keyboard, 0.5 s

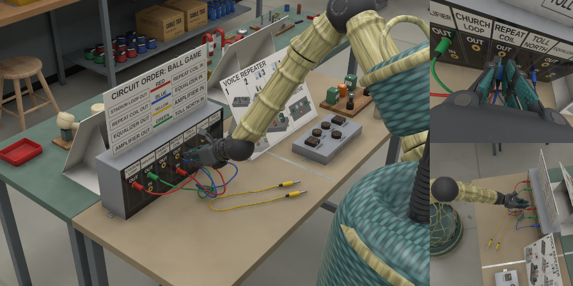R -74 1003 1449, -60 56 57, 69 0 73, 14. Camera 1139, 0 55 84, 100 0 0

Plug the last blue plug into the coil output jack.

> a10 w9 x14
